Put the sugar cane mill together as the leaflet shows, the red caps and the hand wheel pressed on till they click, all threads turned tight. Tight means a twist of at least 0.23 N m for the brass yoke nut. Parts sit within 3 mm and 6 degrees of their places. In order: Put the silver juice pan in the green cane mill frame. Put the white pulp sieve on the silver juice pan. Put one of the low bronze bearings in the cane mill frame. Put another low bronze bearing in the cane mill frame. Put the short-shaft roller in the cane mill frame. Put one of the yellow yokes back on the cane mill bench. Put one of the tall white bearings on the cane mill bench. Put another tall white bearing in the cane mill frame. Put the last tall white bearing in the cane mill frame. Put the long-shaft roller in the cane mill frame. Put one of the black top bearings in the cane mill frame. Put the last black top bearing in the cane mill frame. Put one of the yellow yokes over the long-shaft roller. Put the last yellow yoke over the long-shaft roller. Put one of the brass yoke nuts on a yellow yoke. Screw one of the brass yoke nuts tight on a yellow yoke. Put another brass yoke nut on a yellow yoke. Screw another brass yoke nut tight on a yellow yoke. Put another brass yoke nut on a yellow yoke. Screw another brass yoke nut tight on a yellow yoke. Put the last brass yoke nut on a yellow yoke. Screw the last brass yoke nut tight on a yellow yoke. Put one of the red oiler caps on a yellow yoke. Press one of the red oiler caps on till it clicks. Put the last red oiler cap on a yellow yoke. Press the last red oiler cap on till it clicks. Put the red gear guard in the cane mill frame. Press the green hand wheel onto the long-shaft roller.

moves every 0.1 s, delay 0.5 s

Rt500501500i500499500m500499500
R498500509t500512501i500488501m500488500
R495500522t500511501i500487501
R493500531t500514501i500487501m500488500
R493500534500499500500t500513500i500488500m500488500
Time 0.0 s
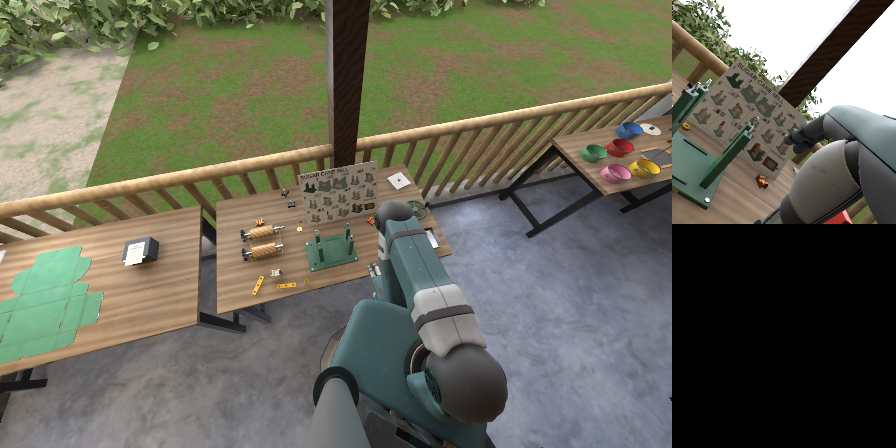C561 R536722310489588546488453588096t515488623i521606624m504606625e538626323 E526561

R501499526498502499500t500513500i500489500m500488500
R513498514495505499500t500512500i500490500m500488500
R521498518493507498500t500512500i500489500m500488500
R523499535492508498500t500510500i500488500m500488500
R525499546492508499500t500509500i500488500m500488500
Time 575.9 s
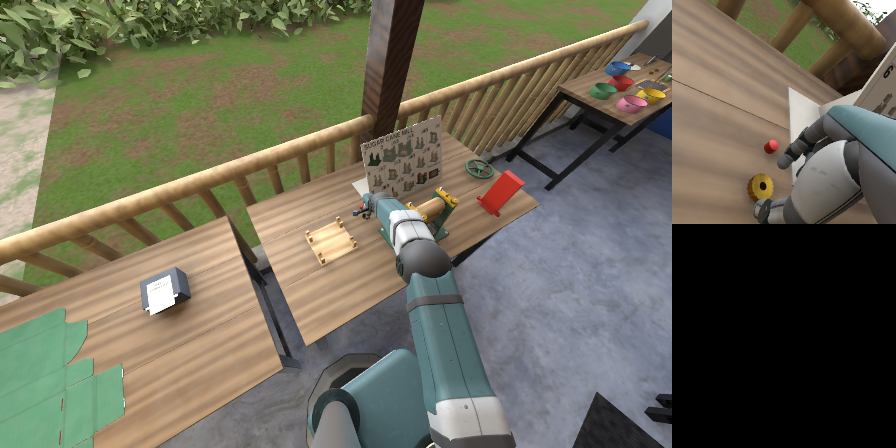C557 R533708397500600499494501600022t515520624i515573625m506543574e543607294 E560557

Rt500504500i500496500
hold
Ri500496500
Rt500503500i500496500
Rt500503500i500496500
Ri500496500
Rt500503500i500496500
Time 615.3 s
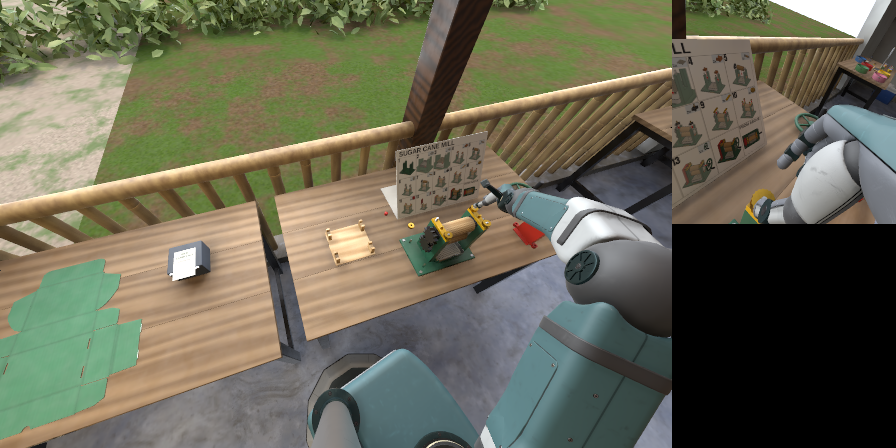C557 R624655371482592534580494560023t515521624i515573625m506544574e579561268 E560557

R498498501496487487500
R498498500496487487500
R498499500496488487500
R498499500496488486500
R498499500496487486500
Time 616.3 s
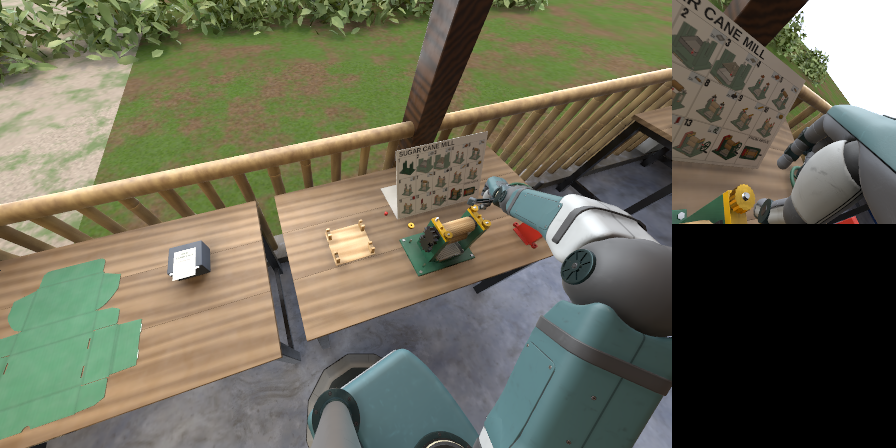C557 R624653371517597518533477591023t515521624i515573625m506544574e577560268 E560557

R498499500496489486500
R498499500497489486500
R498500499496489485500
R499500499496489485500
R499499500496489485500
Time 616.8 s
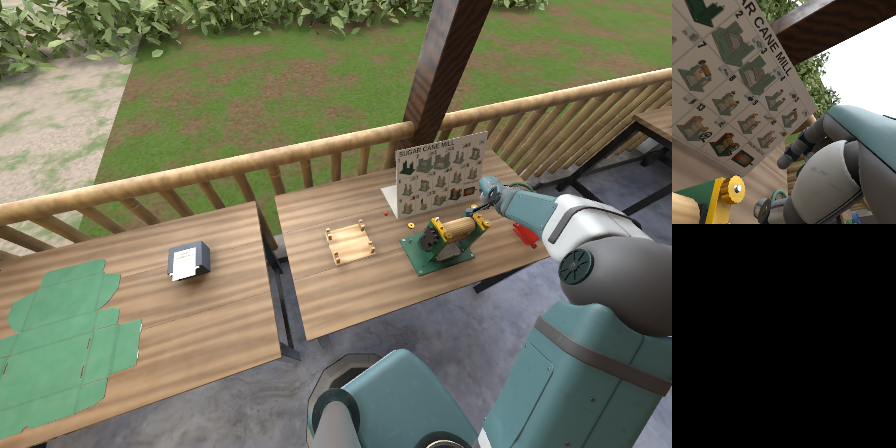C557 R624652371538591517505479598023t515521624i515573625m506544574e575559268 E560557

R498500499496490486500
R498500499497491487500
R499500499498493489500
R500500499498495493500
R500500500499497496500
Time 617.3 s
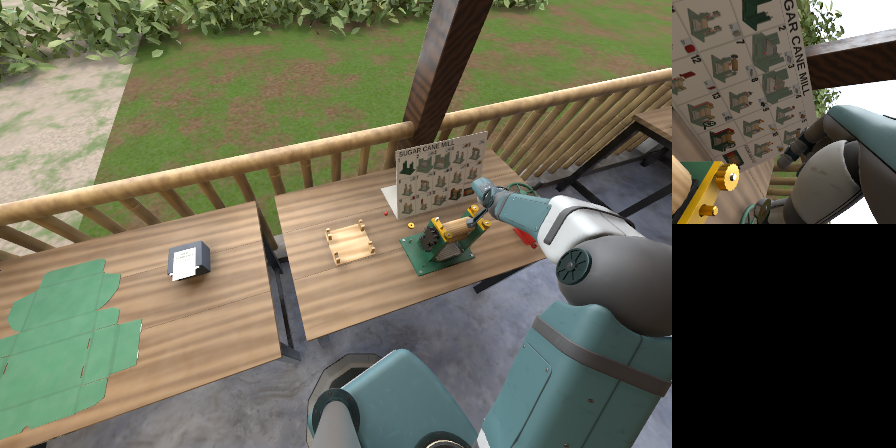C557 R624652371558579522480488597023t515521624i515573625m506544574e574558268 E560557

hold
R500500500500500500500
R501500499
hold
hold
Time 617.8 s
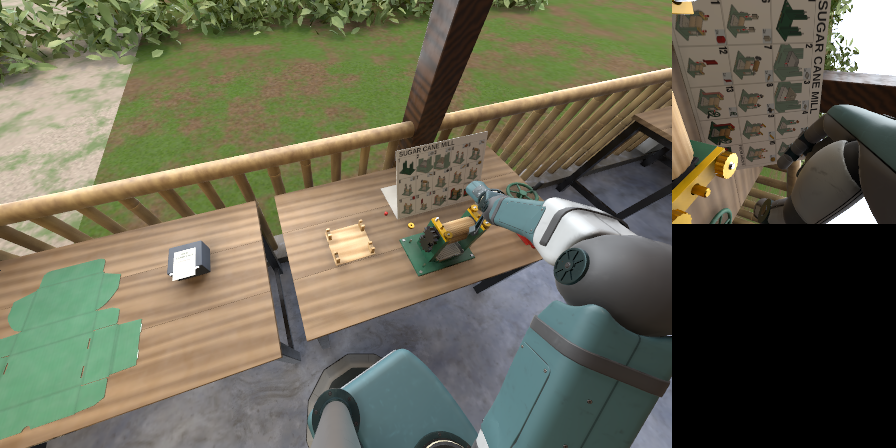C557 R623651371569566528464500593023t515521624i515573625m506544574e573558268 E560557

B496500502
B483500507
B467500513
B456500514
R498498498500500500500 B454500515
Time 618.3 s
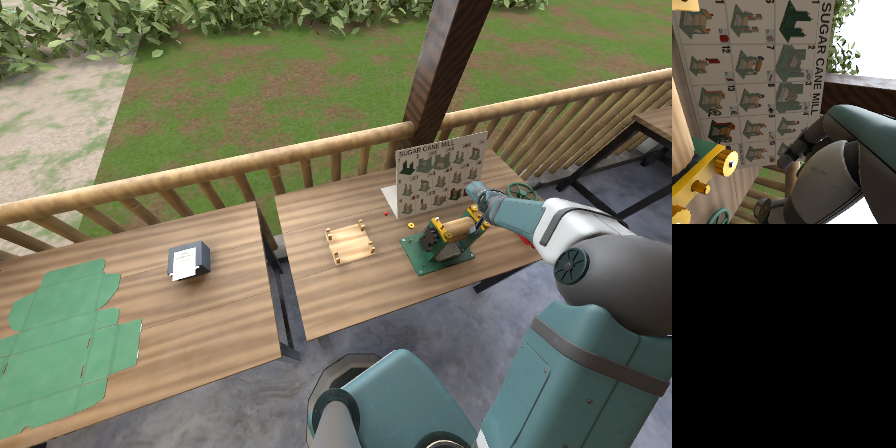C557 R624651371570566528463500593023t515521624i515573625m506544574e573558268 E560557

R501500500 B462500513
B477500508
hold
hold
hold
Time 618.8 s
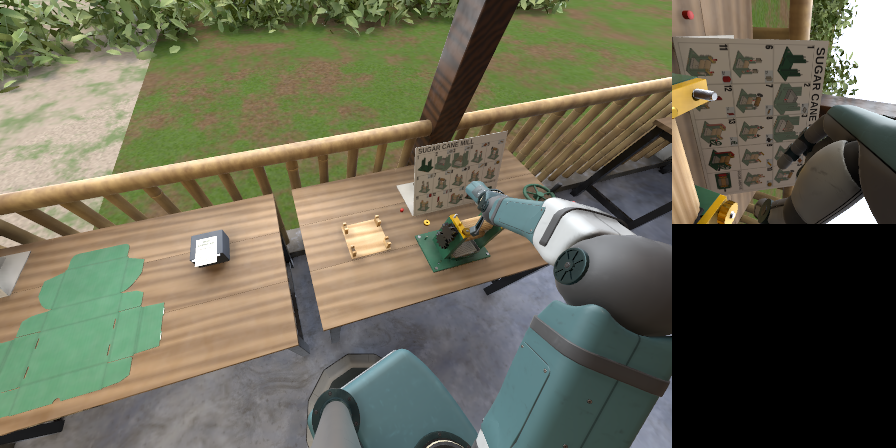C557 R624651371570566528463500593023t515521624i515573625m506544574e576558269 E560557

R499500500
hold
hold
hold
hold
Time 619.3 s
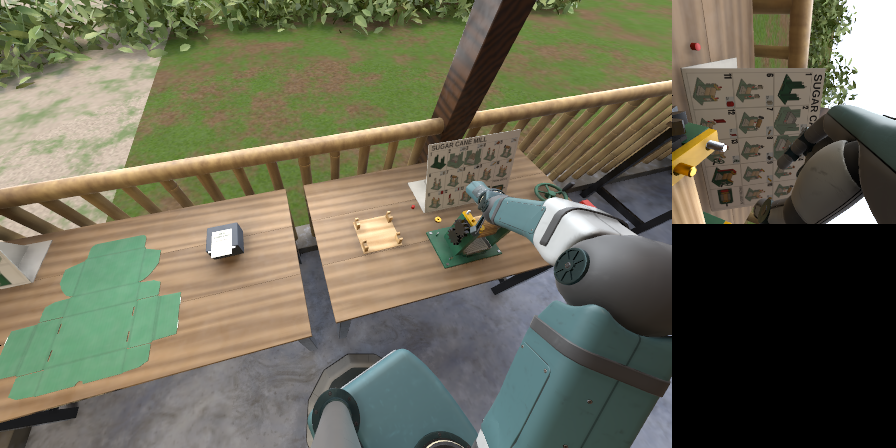C557 R623651371570566528463500593023t515521624i515573625m506544574e572558268 E560557

hold
hold
R492505508500498500500
R483511516500497500500
R475520523500495500500
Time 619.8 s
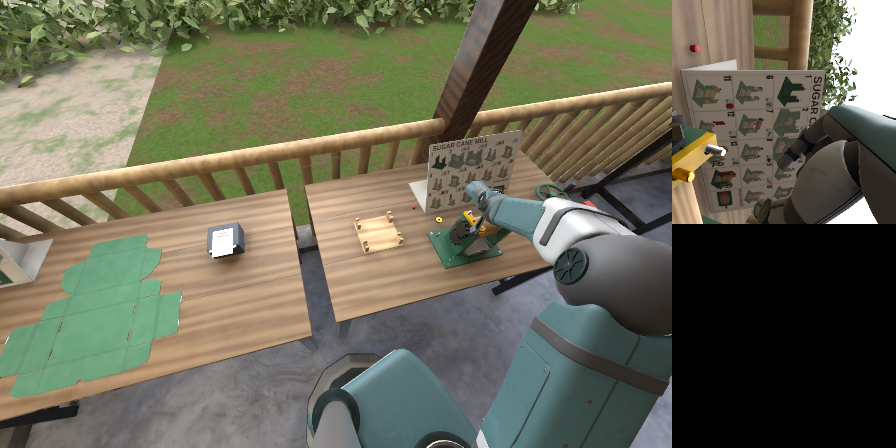C557 R624651371570566528463500593023t515521624i515573625m506544574e573558268 E560557

R471529526500494500500
R472537524501495500500
R476544519501496500500
R483549512500497500500
R491552506500498500500
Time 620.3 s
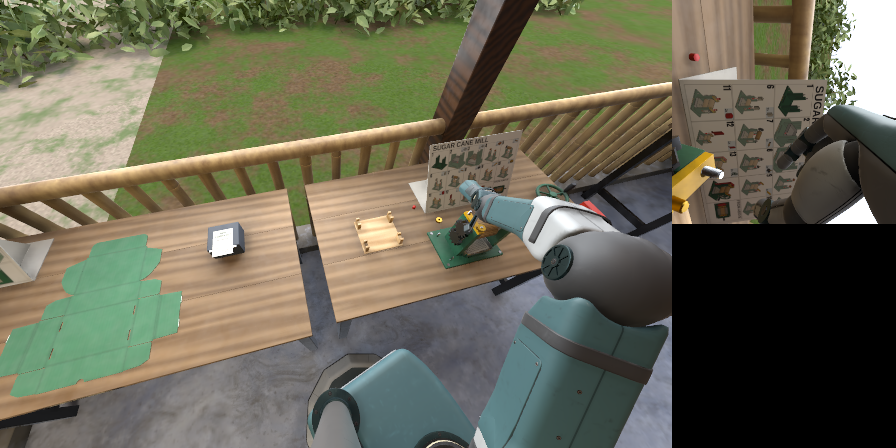C557 R619654376569566530460500592023t515521624i515573625m506544574e572560270 E560557

R495552503
R497549501
R498539500
R499526499
R499513499
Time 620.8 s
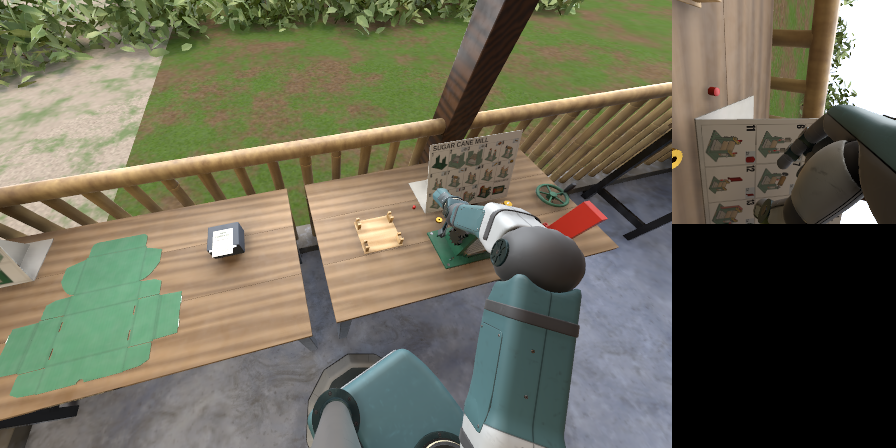C557 R608677386566566535453500588023t515521624i515573625m506544574e570576282 E560557

hold
hold
R500499500
R501501501
R507509505500501500500
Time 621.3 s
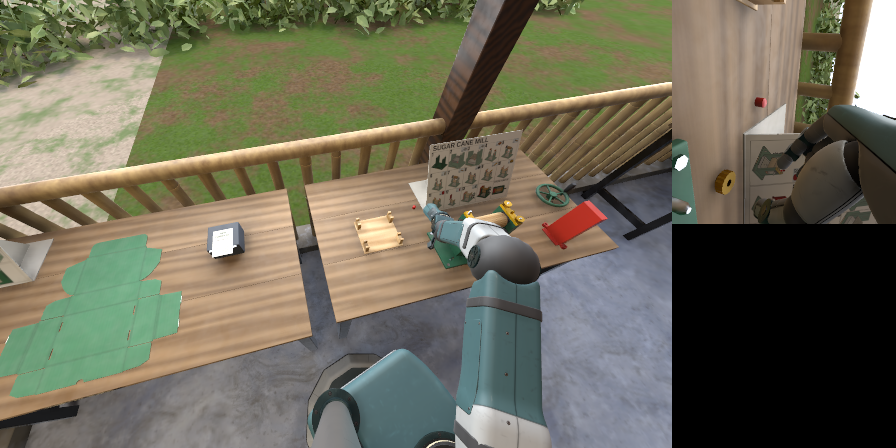C557 R607698386566566536453500588023t515521624i515573625m506544574e571593288 E560557

R513518509
R515525510500502500500
R513526509
R508523506
R503519502
R500511500
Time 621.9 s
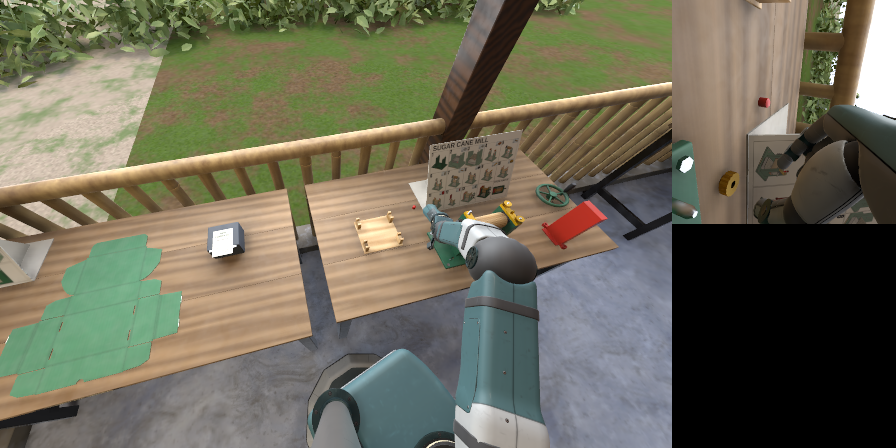C557 R608699388566566535453500588023t515521624i515573625m506544574e572596289 E560557

R500504500
hold
hold
Rt500504501i500495500
hold
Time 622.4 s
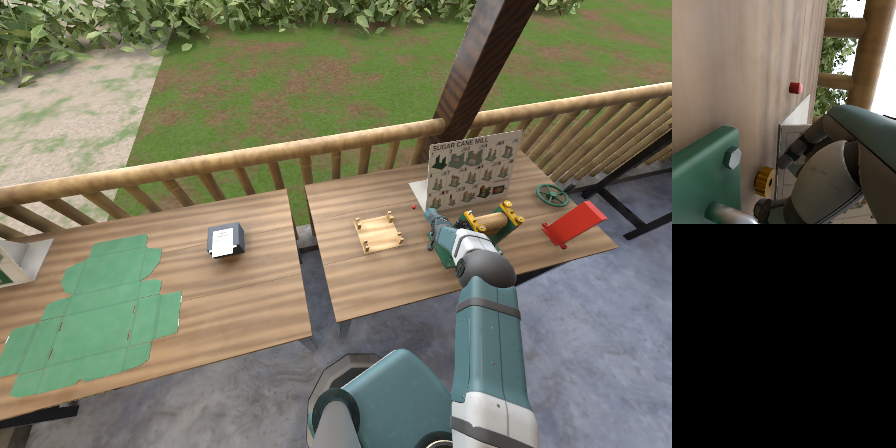C557 R613711391567566534455500589023t515521624i515573625m506544574e574611290 E560557

Ri500495500
Rt500505500i500495500
Rt500505500i500495500
Rt500506500i500495500
Rt500501500
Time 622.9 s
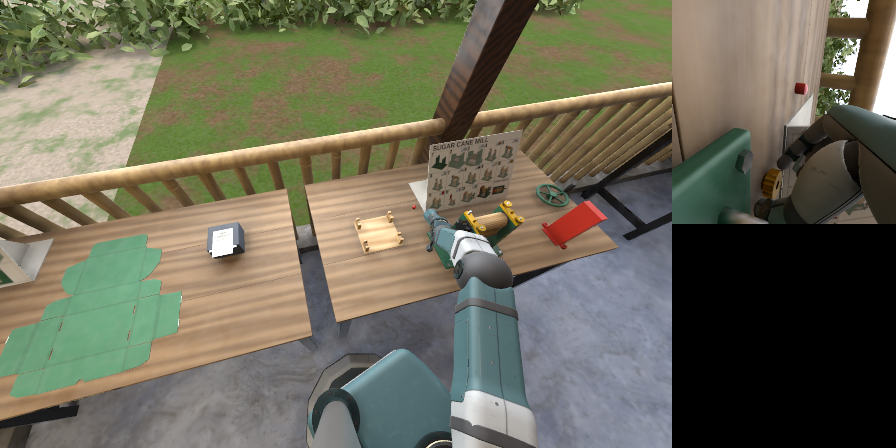C557 R613713391567566534455500589020t515522624i515571625m506544574e574613290 E560557

Rt500507498i501492498
Rt501514495i502485495m500500497
Rt502521493i503481493
R500498499t501520494m501500497
R499489499i503481493m501500497
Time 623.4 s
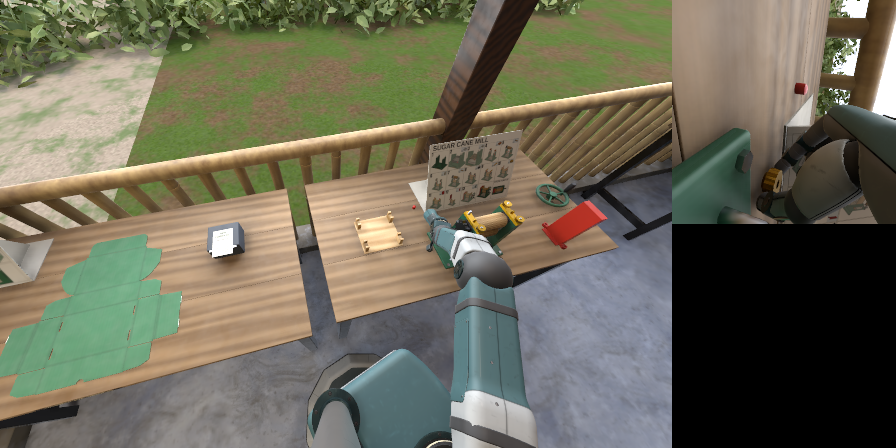C557 R613713391567566534455500589013t516527625i515566626m506544574e574613290 E560557

R497478499m500500497
R488473496500498500500m500500497
R478472493500497500500
R467473489500496500500t502520494m500500497
R460475486500495500500
